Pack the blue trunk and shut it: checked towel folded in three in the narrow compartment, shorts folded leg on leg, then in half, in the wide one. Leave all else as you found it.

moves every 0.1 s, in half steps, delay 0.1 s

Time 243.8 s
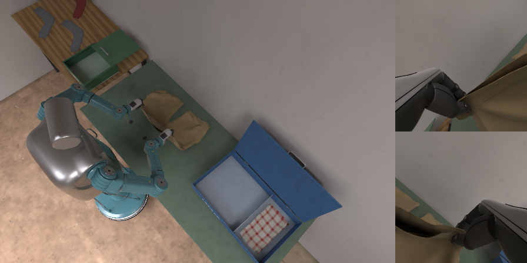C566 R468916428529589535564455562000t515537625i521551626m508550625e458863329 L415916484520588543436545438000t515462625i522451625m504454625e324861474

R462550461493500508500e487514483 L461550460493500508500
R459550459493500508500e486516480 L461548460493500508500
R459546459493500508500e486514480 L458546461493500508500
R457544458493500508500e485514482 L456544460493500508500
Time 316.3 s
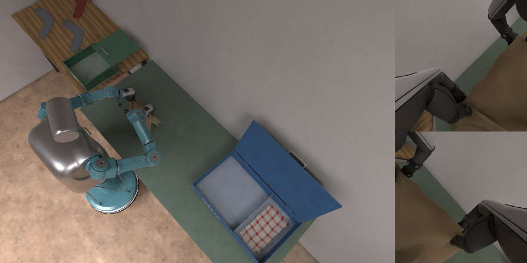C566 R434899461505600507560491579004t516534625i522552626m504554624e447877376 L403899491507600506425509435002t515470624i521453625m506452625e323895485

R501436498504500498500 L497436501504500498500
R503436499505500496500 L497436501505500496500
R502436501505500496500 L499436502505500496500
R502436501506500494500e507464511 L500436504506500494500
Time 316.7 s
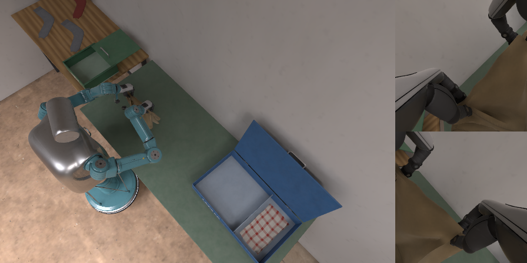C566 R434885462508599510560487579004t516534625i522552626m504554624e448872379 L402885491510599509425513435002t515469624i521453625m506451625e328889488

R503436502508500495500 L501438505506500494500
R503436502509500493500 L501438505507500492500
R504440500509500493500 L501440505507500492500
R505446503508500495500 L501446505507500492500
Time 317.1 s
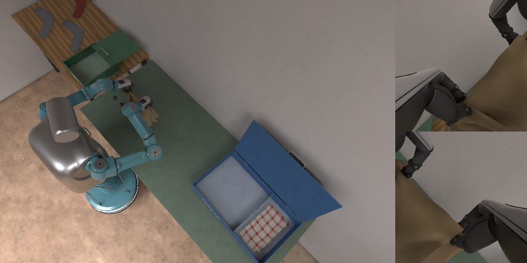C566 R435872462512598516559480578004t516534625i522552626m504554624e449865381 L403872492515598513426520436002t515469624i521453625m506451625e332882490

R505458503505500496500 L501458503506500494500
R503470502505500496500 L501470503505500496500
R503484499 L501484503i497521489
hold
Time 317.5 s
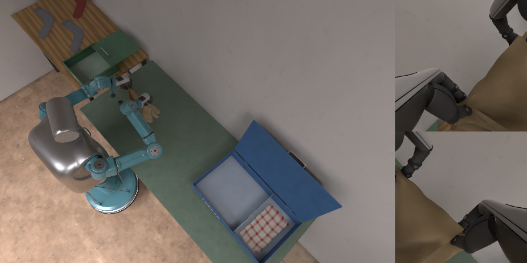C566 R435865463514597519558476578004t516534625i522552626m504554624e449862382 L404865492518597516427524436002t515469624i521453625m506451625e334879491

L499500502
Lt504466486m499511494
hold
hold
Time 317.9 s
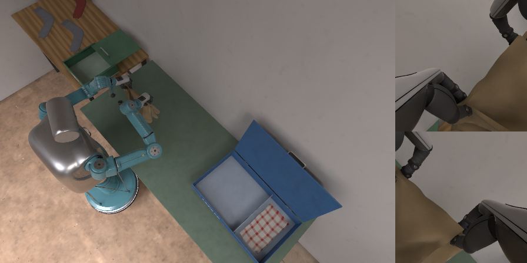C566 R435865463514597519558476578004t516534624i522552626m504554624e449862382 L404865492518597516427524437002t515469624i522453625m503451625e334879491

Lt504465486m503512494
hold
hold
Lt504464485
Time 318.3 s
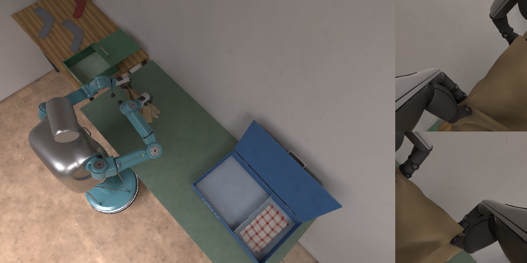C566 R435865463514597519558476578004t516534624i522552626m504554624e449862382 L404865492518597516427524437002t515469625i522452625m502452626e334879491

hold
hold
hold
hold
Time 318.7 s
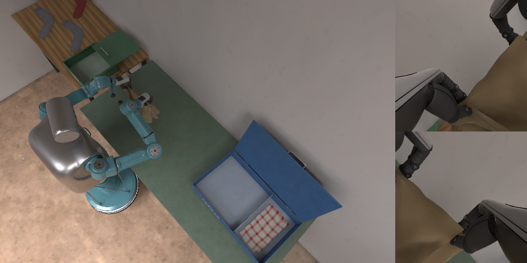C566 R435865463514597519558476578004t516534624i522552626m504554624e449862382 L404865492518597516427524437002t515469625i522452625m502452626e334879491

hold
hold
hold
hold
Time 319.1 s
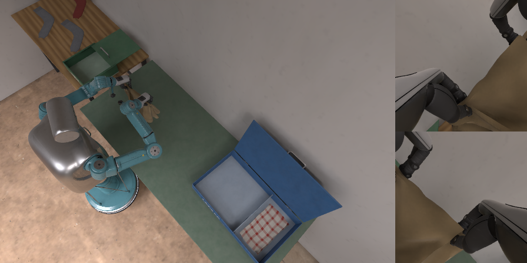C566 R435865463514597519558476578004t516534624i522552626m504554624e449862382 L404865492518597516427524437002t515469625i522452625m502452626e334879491

hold
hold
hold
hold
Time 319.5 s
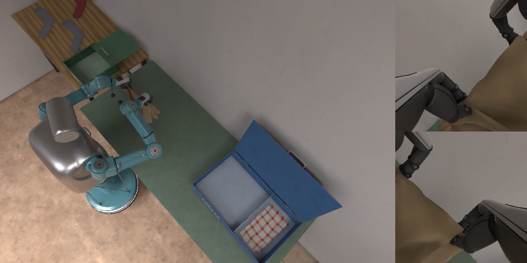C566 R435865463514597519558476578004t516534624i522552626m504554624e449862382 L404865492518597516427524437002t515469625i522452625m502452626e334879491

hold
hold
hold
hold
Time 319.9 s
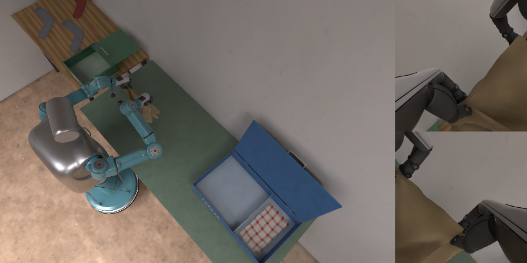C566 R435865463514597519558476578004t516534624i522552626m504554624e449862382 L404865492518597516427524437002t515469625i522452625m502452626e334879491

hold
hold
hold
hold
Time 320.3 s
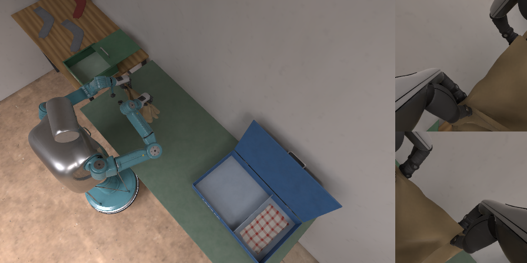C566 R435865463514597519558476578004t516534624i522552626m504554624e449862382 L404865492518597516427524437002t515469625i522452625m502452626e334879491

hold
hold
hold
hold
B500496500
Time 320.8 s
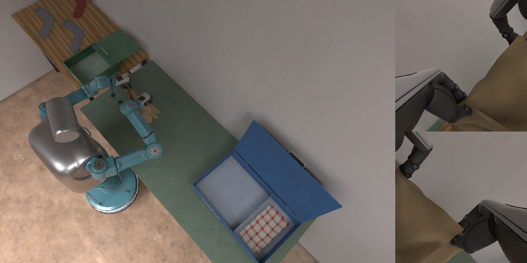C566 R435865463514597519558476578004t516534624i522552626m504554624e449862382 L404865492518597516427524437002t515469625i522452625m502452626e334879491

B499490499
B498484499
B498478498
B497472498
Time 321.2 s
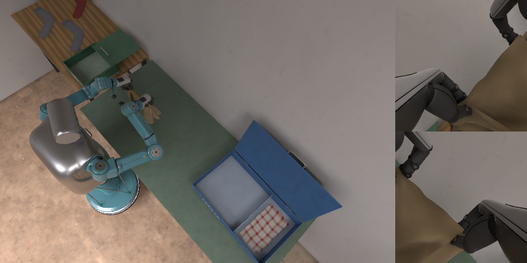C566 R439865459514597519558476578004t516534624i522552626m504554624e454862377 L407865488518597516427524437002t515469625i522452625m502452626e339879486

B497467498
B496462498
B496458497
B495453497
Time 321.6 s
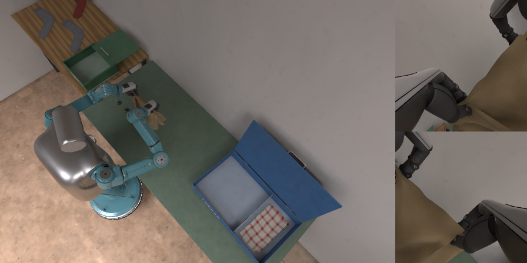C566 R449865446515597519559476577004t516534624i522552626m504554624e464862363 L418865476519597516426524437002t515469625i522452625m502452626e350879473

B495449497
B494445497
B494441496
B494438496
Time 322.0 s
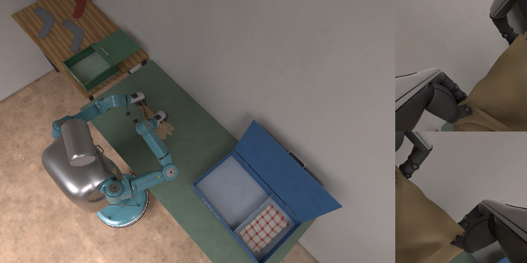C566 R465865427515597519560476577004t516534624i522552626m504554624e480862343 L434865457519597516425524438002t515469625i522452625m502452626e366879454

B494435496
B493433496
B493431495
R501500498 B493430495
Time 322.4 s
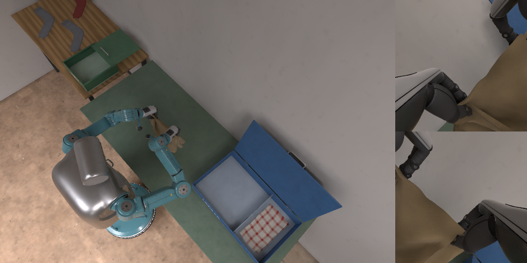C566 R484865403515597519561476576004t516534624i522552626m504554624e498862318 L453865433519597515425524439002t515469625i522452625m502452626e387879431

B493429496
B492428496
B492428495
B493429495
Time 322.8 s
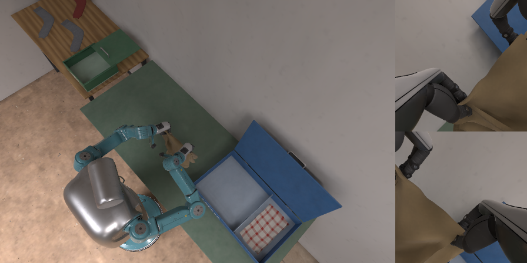C566 R505865376515597519562476575004t516534624i522552626m504554624e518862291 L475865407519597515424524440002t515469625i522452625m502452626e408879405

B493430496
B493431496
B493433495
B493435495
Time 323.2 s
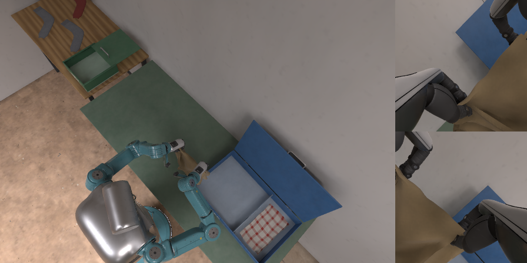C566 R525865349516597519563476574004t516534624i522552626m504554624e536862265 L495865381519597515423524441002t515469625i522452625m502452626e428879380

B494438496
B494441497
B495445497
B495449497
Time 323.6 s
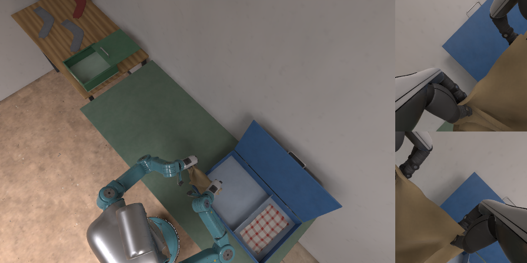C566 R542865326516597518564476573004t516534624i522552626m504554624e552862242 L513865358519597515422524442002t515469625i522452625m502452626e445879359

B495453497
B496457497
L498500503 B496462497
B497467498
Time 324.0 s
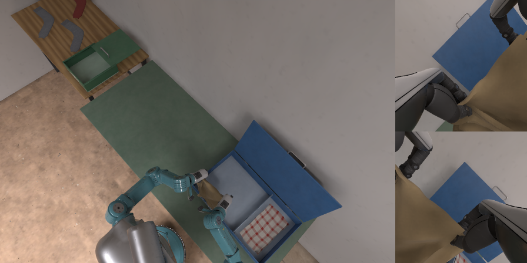C566 R555865308516597518564476573004t516534624i522552626m504554624e563862225 L526865340520597515422524443002t515469625i522452625m502452626e457879343

B497473498
B498479499
B498484499
B499489499
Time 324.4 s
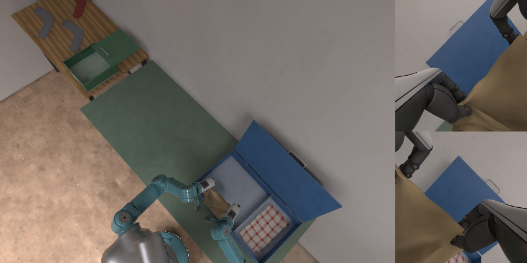C566 R562865298516597518565476572004t516534624i522552626m504554624e569862216 L533865330520597514421524443002t515469625i522452625m502452626e463879334

hold
hold
hold
hold
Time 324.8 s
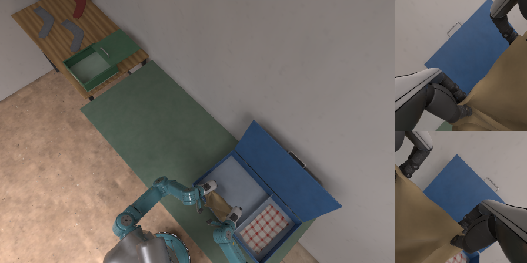C566 R563865297516597518565476572004t516534624i522552626m504554624e570862215 L534865329520597514421524443002t515469625i522452625m502452626e464879334

hold
hold
hold
R500500500 L500500500
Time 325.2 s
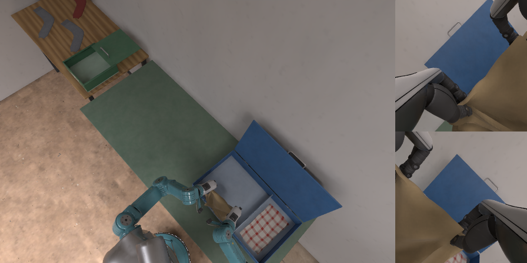C566 R563865297516597518565476572004t516534624i522552626m504554624e570862215 L534865329520597514421524443002t515469625i522452625m502452626e464879334

hold
Rm501491496
L499500502
hold
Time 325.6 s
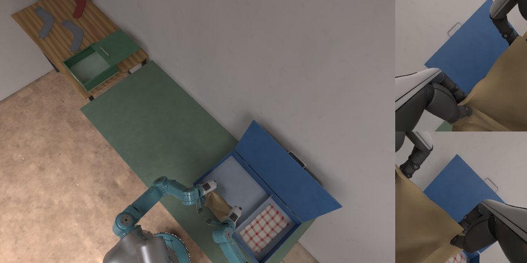C566 R563865297516597518565476572004t516534624i522552626m504554625e570862215 L534865329520597514421524443002t515469625i522452625m502452626e464879333

R500500500
hold
hold
hold
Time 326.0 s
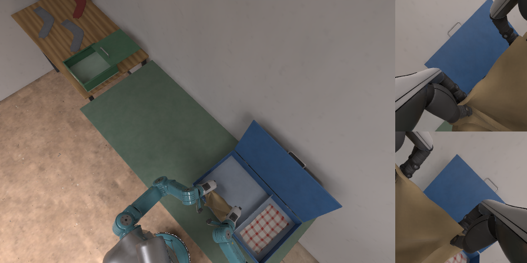C566 R562865297516597518565476572004t516534625i522552626m504554625e570862215 L534865329520597514421524443002t515469625i522452625m502452626e464879333

hold
hold
hold
hold
hold
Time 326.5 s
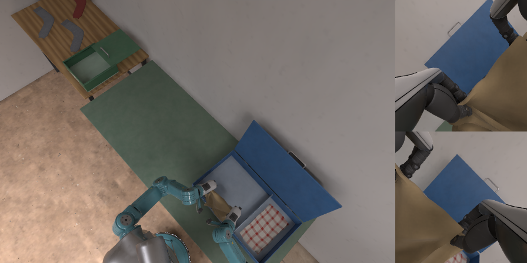C566 R562865297516597518565476572004t516534625i522552626m504554625e570862215 L534865329520597514421524443002t515469625i522452625m502452626e464879333

hold
R491504488504500498500 L489506491502500497500
R479510476506502494500 L478512478504502493500
R466520463507504492500 L468520467507502492500
R461528456507504492500 L460526462507502492500
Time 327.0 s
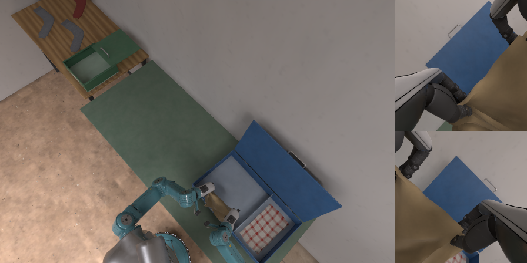C566 R558867292520596521565471570004t516534624i522552626m504554625e570865213 L530867325524596517422529445002t515469625i522452625m502452626e462883333

R459534455505502496500 L458534461503502495500e463522511
R460538458 L461540460e457502526
R462544461496500502500e505506480 L461544463498500503500e459484534
R463546464494500506500e510486480 L461546468496500507500e462478533
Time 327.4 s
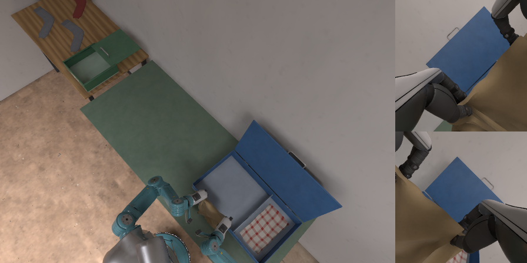C566 R550875284521595523565469569004t516534624i522552626m504554625e570869209 L521875317526595518422532446002t515469625i522452625m502452626e454884337

R467552469490500508500e512480484 L465552472494500510500e469486525
R472556476489500510500e508484486 L472556476490500513500e473496514
R485562486487502511500e504502486 L482562487489500514500e471498513
R494564494488500512500e498518485 L491566495489500514500e469502509
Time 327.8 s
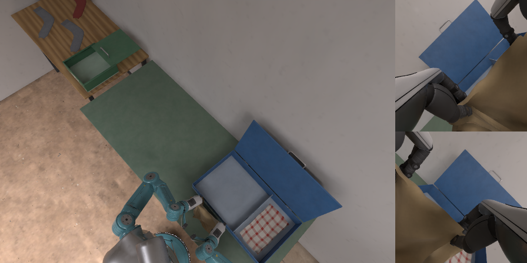C566 R544887279516597516567478571004t516534625i522552626m504554625e571867206 L515887311519597513420522444002t515469625i522452625m502452626e448882341

R499566497489500510500t503534485 L497566501490500513500e473514502
R503560499490500508500 L501560503494500510500
R503548499491500507500 L501548503496500507500
R502534501495500504500 L499534502497500505500
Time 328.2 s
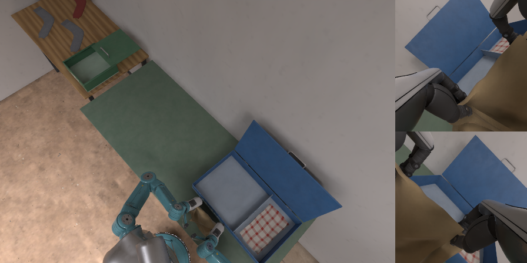C566 R543899278509599510568487572004t516534625i522552626m504554625e570872203 L515899311511599508419514443002t515469625i522452625m502452626e443886341

R503518499 L499520502
hold
R501502498
R500502500
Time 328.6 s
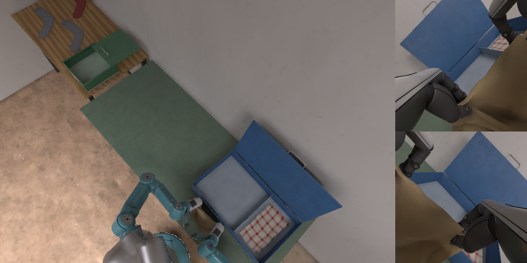C566 R543901278509599509568487572004t516534625i522552626m504554625e570873202 L515901311510599507419513443002t515469625i522452625m502452626e442887341

hold
hold
hold
hold
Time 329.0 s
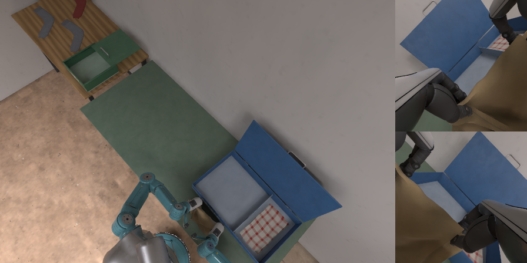C566 R543901278509599509568487572004t516534625i522552626m504554625e570873202 L515901311510599507419513443002t515469625i522452625m502452626e442887341

hold
hold
hold
hold
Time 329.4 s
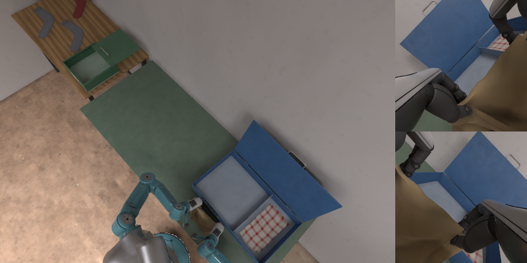C566 R543901278509599509568487572004t516534625i522552626m504554625e570873202 L515901311510599507419513443002t515469625i522452625m502452626e442887341

hold
hold
hold
hold
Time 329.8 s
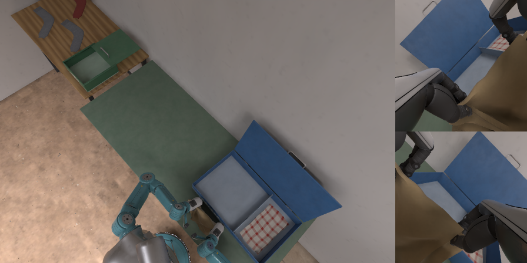C566 R543901278509599509568487572004t516534625i522552626m504554625e570873202 L515901311510599507419513443002t515469625i522452625m502452626e442887341

hold
hold
hold
hold
B502500500
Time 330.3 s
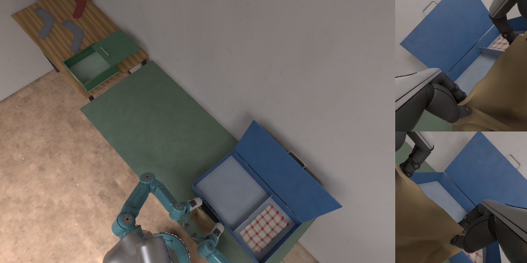C566 R543901278509599509568487572004t516534625i522552626m504554625e570873202 L515901311510599507419513443002t515469625i522452625m502452626e442887341

B511500500
B526500500
B541500500
B551500500
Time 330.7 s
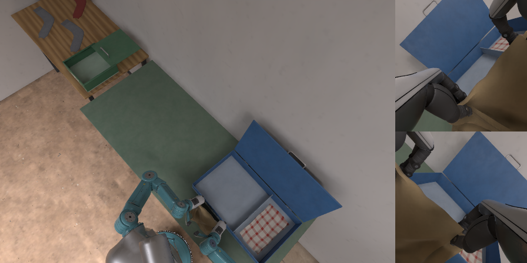C566 R551901285509599509568487572004t516534625i522552626m504554625e578873209 L522901317511599507419513443002t515469625i522452625m502452626e450887347

B554500499
B551500499
B542500500
B528500500
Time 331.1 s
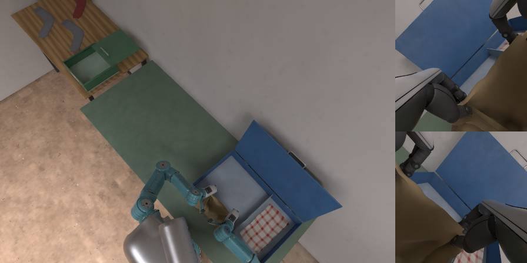C566 R568902299508599509568488572004t516534625i522552626m504554625e595873223 L540902332510599507418512444002t515469625i522452625m502452626e467887362

B512500500
hold
hold
hold
